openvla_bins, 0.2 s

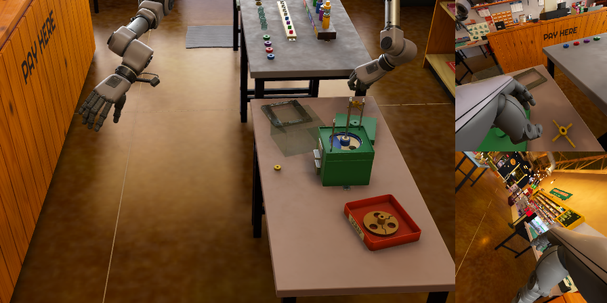R -353 -84 1661, -35 88 33, -35 21 -91, 96, tips 15 -12 123, 26 105 124, 5 106 125, -16 106 122, -40 102 103. L 494 -247 2133, 0 51 86, 99 -12 7, 37, tips 15 -21 124, 23 -73 125, 5 -72 125, -11 -40 66, -27 -38 60. Base. Camera 1179, -1 -81 -58

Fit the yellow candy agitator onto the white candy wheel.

128 128 128 128 128 128 255 128 128 128 128 128 128 128 128 128 128 128 128 128 128 128 130 131 165 130 167 162 98 128 128 128 128 128 128 128 128 128 128 128 128 128 128 128 128 128 128
